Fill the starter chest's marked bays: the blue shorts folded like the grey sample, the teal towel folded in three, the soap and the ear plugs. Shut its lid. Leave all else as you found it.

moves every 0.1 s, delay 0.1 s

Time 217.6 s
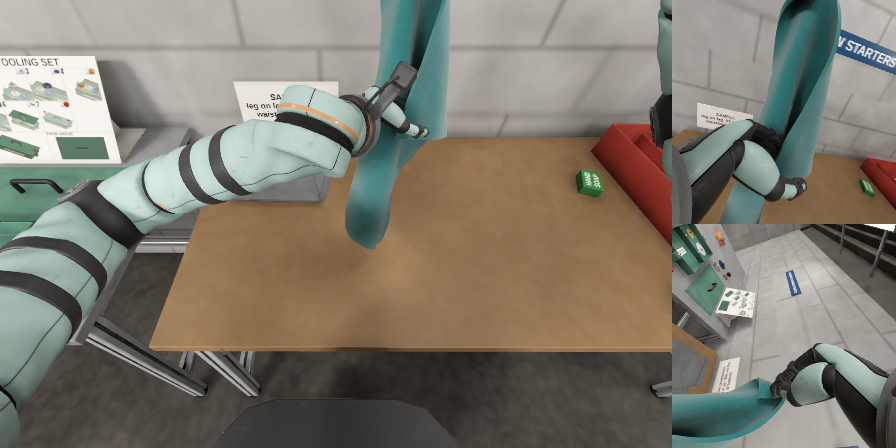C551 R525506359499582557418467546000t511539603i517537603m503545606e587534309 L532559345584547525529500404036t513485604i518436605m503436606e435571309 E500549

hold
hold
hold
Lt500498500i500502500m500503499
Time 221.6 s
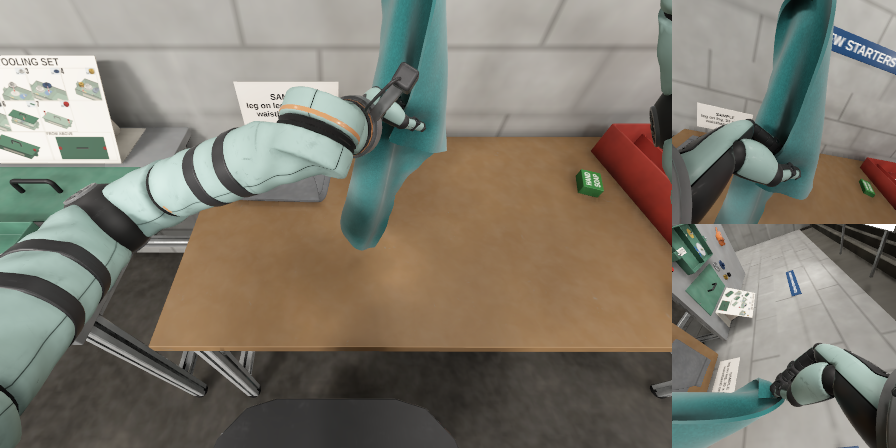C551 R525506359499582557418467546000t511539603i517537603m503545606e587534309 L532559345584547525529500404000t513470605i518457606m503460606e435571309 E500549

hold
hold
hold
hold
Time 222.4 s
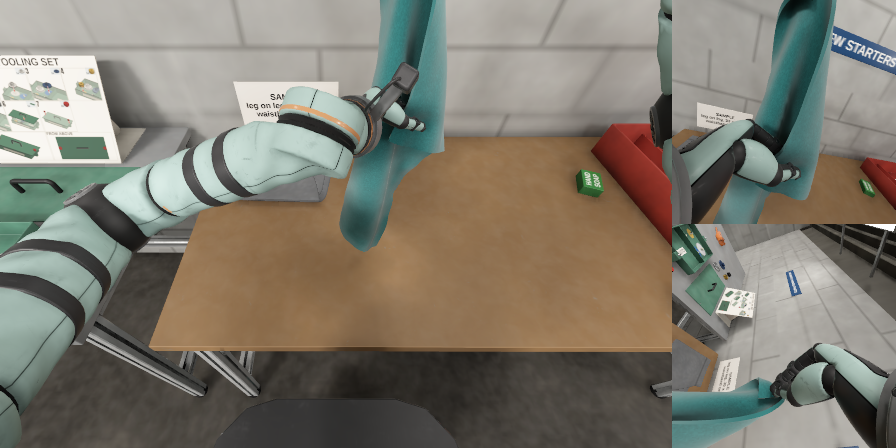C551 R525506359499582557418467546000t511539603i517537603m503545606e587534309 L532559345584547525529500404000t513470605i518457606m503460606e435571309 E500549

hold
hold
hold
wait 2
R500499498 L496498499500500502500
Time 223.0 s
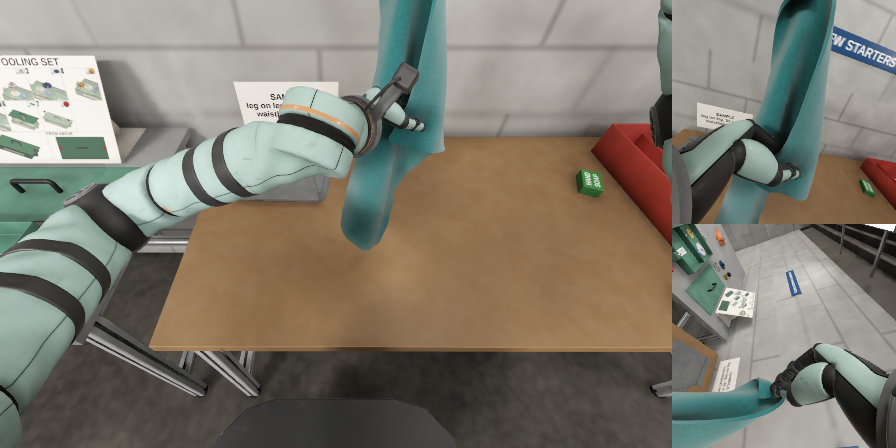C551 R525506359499582557418467546000t511539603i517537603m503545606e587534309 L532559345584547525529500404000t513470605i518457606m503460606e435571309 E500549

R502500498 L491497498501501504500
R503501498500501501500 L486496498503501507500
R503501497499502501500 L483495499504501509500
R504502497 L481494498504502511500
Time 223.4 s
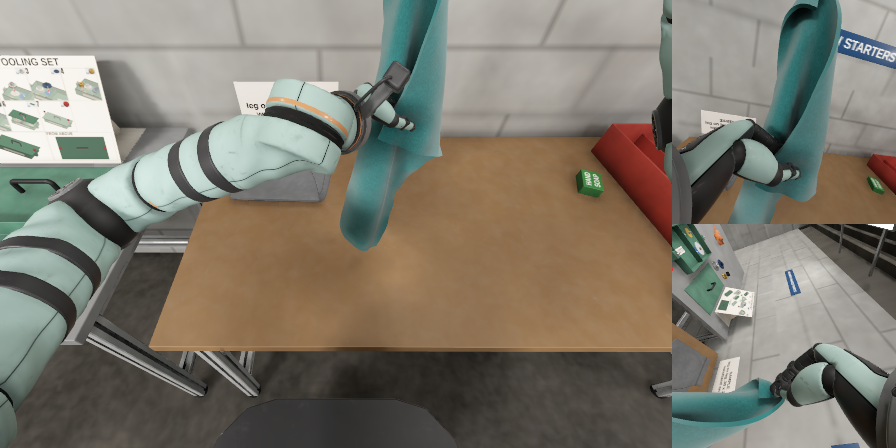C551 R526507358499582557419467547000t511539603i517537603m503545606e589535309 L526558345580554526527506404000t513470605i518457606m503460606e430568309 E500549

R504502497499501501500 L480492498504502512500
R504502497499502501500 L480491498504502512500
R504503497499502501500 L480491498504502512500
R504503497 L480491499504502512500
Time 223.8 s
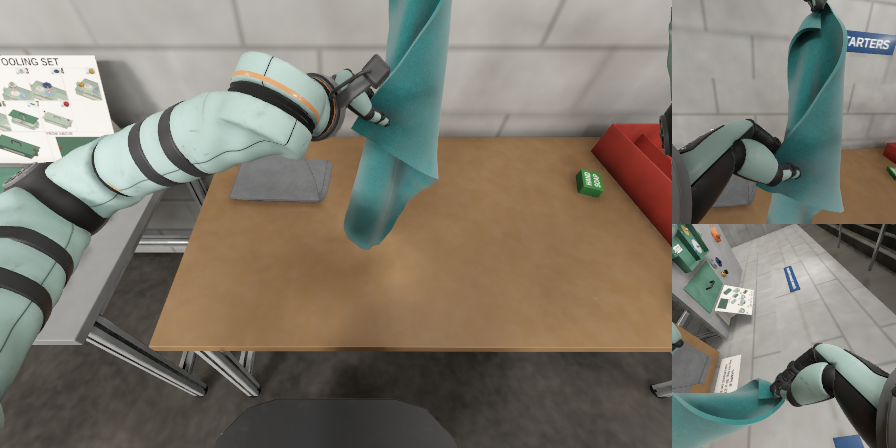C551 R528509358499583556420466550000t511539603i517537603m503545606e591536308 L517556345569566528522517404000t513470605i518457606m503460606e424561309 E500549

R504503497499501501500 L481489499504502511500
R504503497499502501500 L481489498504502511500
R503502497 L482489498504502512500
R503503497499501501500 L482488498505502512500
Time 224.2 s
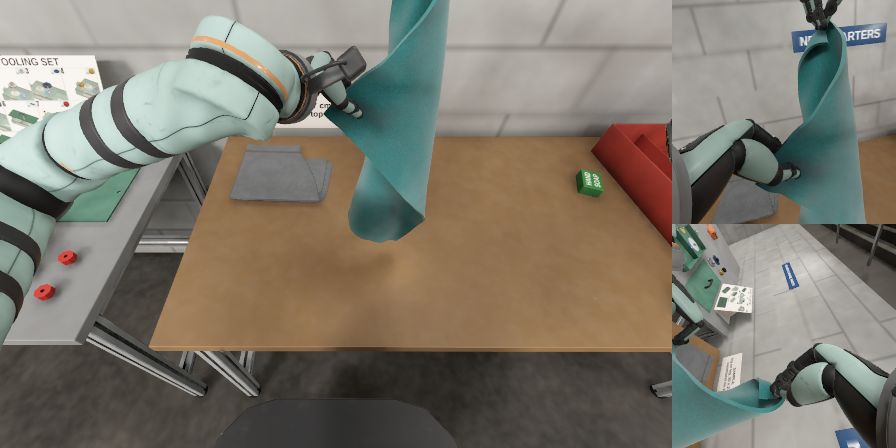C551 R530511357499584555422466552000t511539603i517537603m503545606e593537308 L508552345558576530515526405000t514470605i518457606m503461606e418554308 E500549

R503503497499502501500 L482487498505502512500
R503503497499502501500 L483487499504501512500
R503503497 L483487499504501512500
R503503497499501501500 L483486499504502511500
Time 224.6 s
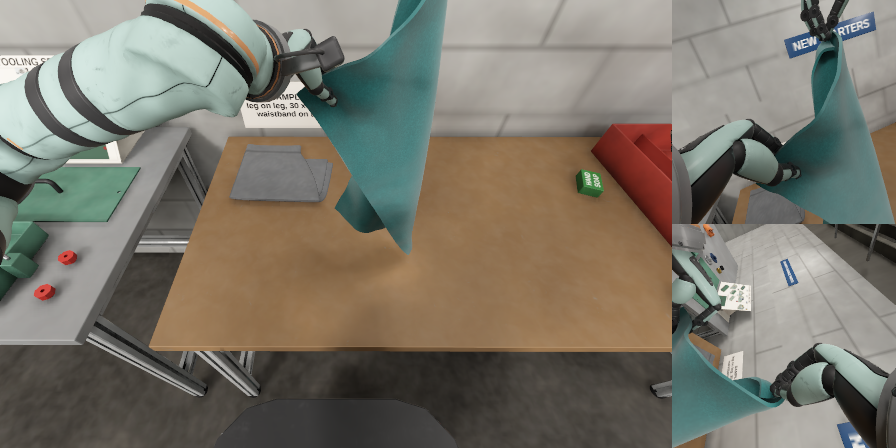C551 R531513356499584553423465554000t511539603i517537603m503545606e595539307 L500547345544583534508535407000t514470605i518457606m503461606e413546306 E500549

R502504497 L483485500504502511500
R502504496499501500500 L483484502504502512500
R502503496499502501500 L484482503504502512500
R502504497499502501500 L484480503504502512500
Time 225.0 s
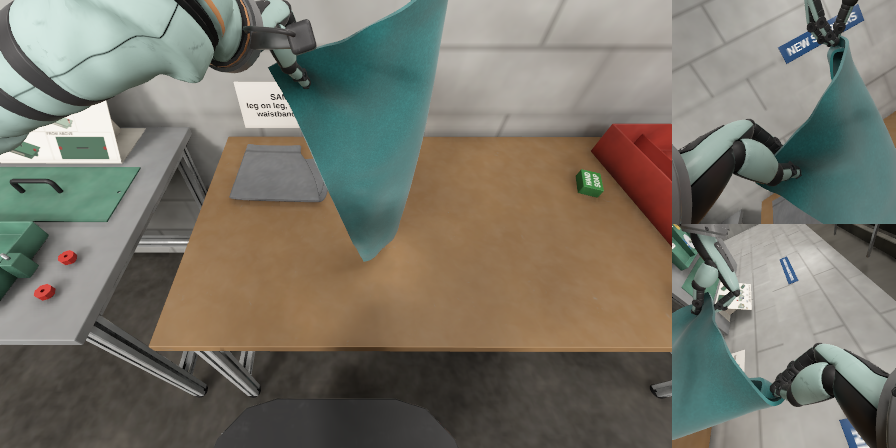C551 R532515356499585552425465556000t511539603i517537603m503545606e597540306 L493542346532587538499540408000t514470605i518457606m503461605e410542304 E500549

R502504497e501506500 L484480504505502512500
R502504496499501501500e501506500 L484479505505502512500
R502504496499502501500e501506500 L485478506504501511500
R502504497e503506499 L485478506504501511500
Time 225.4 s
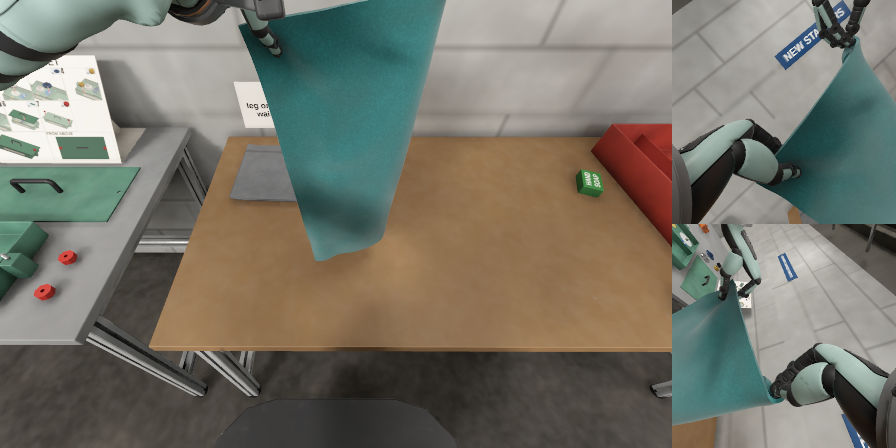C551 R534518355499586551427465558000t511539603i517537603m503545606e598542306 L485532349515589543487545412000t514470605i518456606m503462605e407534301 E500549

R502504497499501501500 L486477506505502511500
R501504497499501501500 L487479505504502510500
R501503497 L489481504504501509500
R501501497500501500500 L491485503503501507500
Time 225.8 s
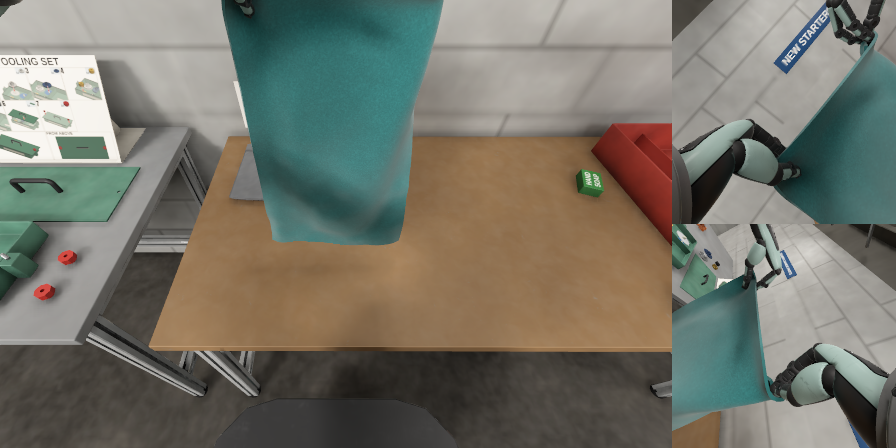C551 R534521354499586550428464559000t511539603i517537603m503546606e600544305 L479523352503588548478548415000t514470605i518456606m503462605e407529300 E500549

R502500498 L494489502502500504500
L496494500501500502500
hold
hold
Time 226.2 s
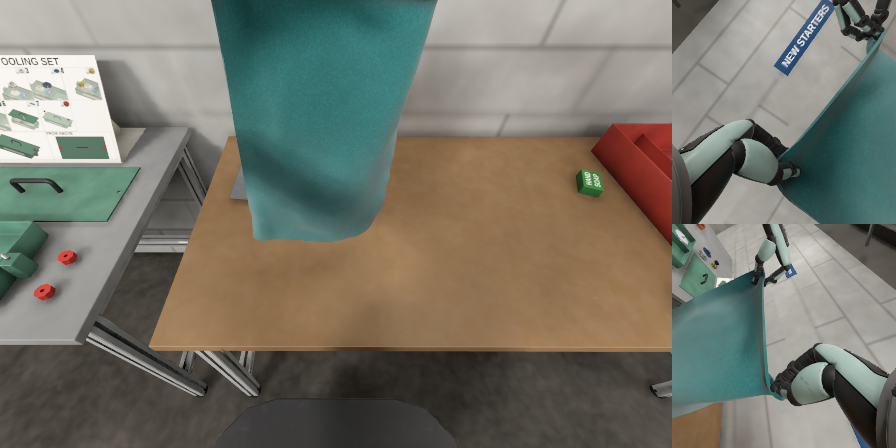C551 R534521354499586550428464560000t511541602i518538603m503546606e600544305 L477521353499587550475548416000t515469605i519456606m503462605e407528300 E500549

Rm501483490
R501499498
hold
hold
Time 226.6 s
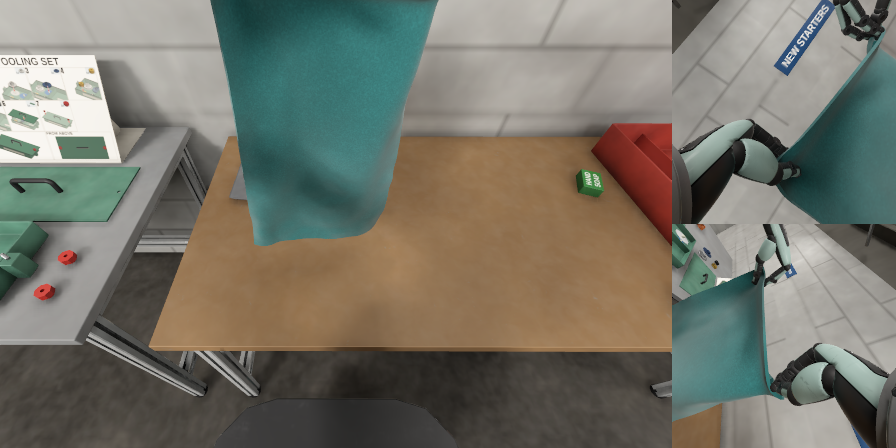C551 R534521354499586550428464560000t511542602i518538603m503546606e600544305 L477521353499587550475548416000t515469605i519456606m503462605e407528300 E500549

R501498499
hold
hold
hold
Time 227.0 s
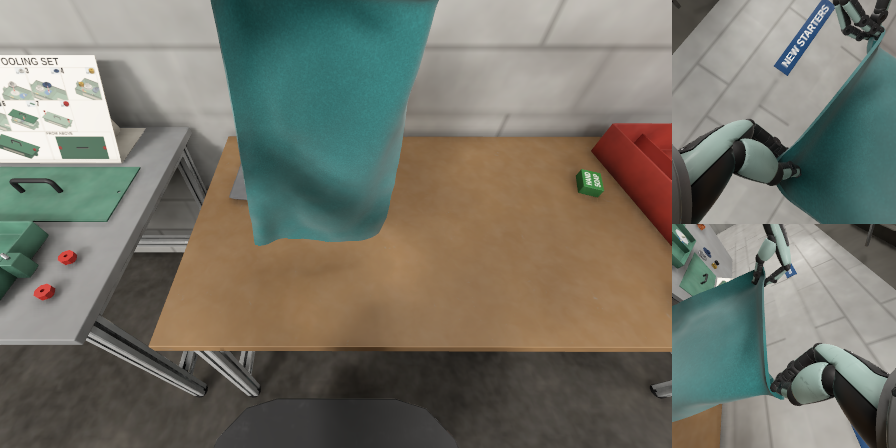C551 R534521354499586550428464560000t511542602i518538603m503546606e600544305 L477521353499587550475548416000t515469605i519456606m503462605e407528300 E500549

hold
hold
hold
hold
